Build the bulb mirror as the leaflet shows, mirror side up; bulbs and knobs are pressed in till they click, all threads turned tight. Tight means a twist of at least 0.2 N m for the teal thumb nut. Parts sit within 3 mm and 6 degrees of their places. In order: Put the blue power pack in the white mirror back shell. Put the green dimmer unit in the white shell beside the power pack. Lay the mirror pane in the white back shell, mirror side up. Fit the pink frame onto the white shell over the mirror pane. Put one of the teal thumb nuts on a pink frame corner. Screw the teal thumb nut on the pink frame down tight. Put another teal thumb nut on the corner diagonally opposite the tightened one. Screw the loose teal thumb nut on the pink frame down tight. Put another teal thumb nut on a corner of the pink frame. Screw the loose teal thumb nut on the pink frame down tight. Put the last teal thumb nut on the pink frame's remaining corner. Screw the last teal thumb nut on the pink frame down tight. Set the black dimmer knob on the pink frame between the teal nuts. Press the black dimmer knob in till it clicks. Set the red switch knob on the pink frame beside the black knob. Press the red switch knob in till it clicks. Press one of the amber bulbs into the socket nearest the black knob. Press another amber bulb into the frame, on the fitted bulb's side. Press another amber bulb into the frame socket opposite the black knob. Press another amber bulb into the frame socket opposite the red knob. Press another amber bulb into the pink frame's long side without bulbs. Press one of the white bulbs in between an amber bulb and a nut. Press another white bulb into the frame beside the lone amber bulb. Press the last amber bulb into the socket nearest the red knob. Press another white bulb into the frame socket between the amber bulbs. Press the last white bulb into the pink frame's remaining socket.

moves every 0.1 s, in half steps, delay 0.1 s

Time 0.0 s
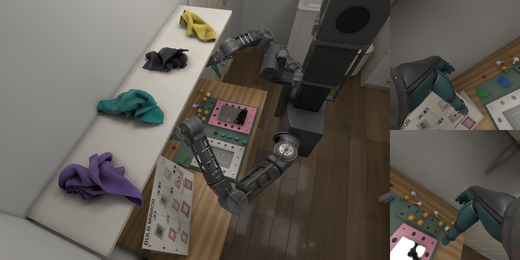C557 R501729491500600500407500537096t515488623i521606624m504606625r487607622e581716544 L456732384500600500593500464096t515512623i521394624m504394625r487393622e516739314

hold
R507516495 L520500491
R519544489 L553498476
R532570482 L582498462
R539584477 L597496456
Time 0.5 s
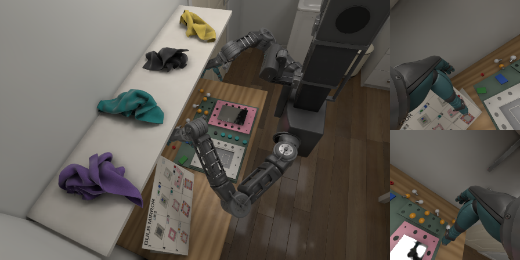C557 R503735490499600500407499537096t515488623i521606624m504606625r487607622e582718545 L464732381499600500593501464096t515512623i521394624m504394625r487393622e519739311

R540590475 L604496454
R540594475 L608496450
R540594475 L608496450
R541592477 L606494453
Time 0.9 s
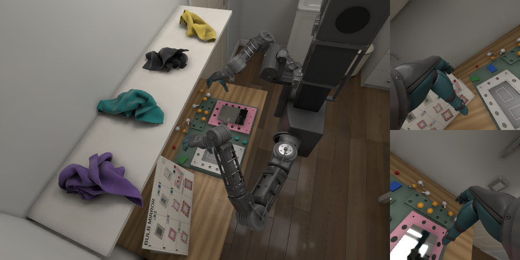C557 R512754485499600500407499537096t515488623i521606624m504606625r487607622e585725549 L485731372499600500593501464096t515512623i521394624m504394625r487393622e534738298

R541590477 L606494453
R539590477 L608494450e610496458
R535580479 L608494450e607508467
R528564483 L608494452
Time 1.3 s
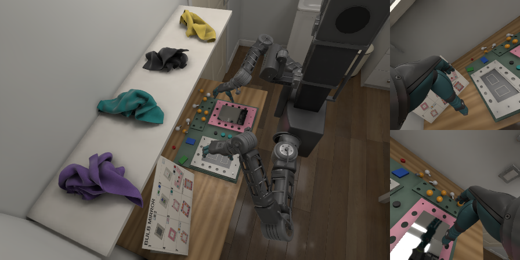C557 R520773480499600500407499537096t515488623i521606624m504606625r487607622e586733551 L508730362499600500593501464096t515512623i521394624m504394625r487393622e556737287

R517540489 L606494453
L608494450
L608494450e608538499
L608494450e627534511
